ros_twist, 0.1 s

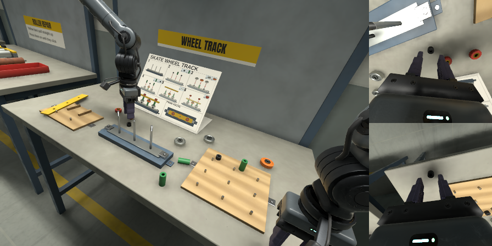R 149 -530 899, 0 0 -100, 9 100 0, 38. L 395 79 903, 0 -1 -100, 56 83 0, 38. Base. Camera -109 -365 1255, 82 30 -49, 41 -90 14

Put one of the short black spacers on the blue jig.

right_twist: {linear: {x: 0.000, y: -0.001, z: -0.031}, angular: {x: 0.00, y: 0.00, z: 0.61}}
right_gripper: {position: 0.031}
left_twist: {linear: {x: 0.000, y: 0.000, z: 0.000}, angular: {x: 0.00, y: 0.00, z: 0.00}}
left_gripper: {position: 0.038}
cmd_vel: {linear: {x: 0.000, y: 0.000}, angular: {z: 0.00}}
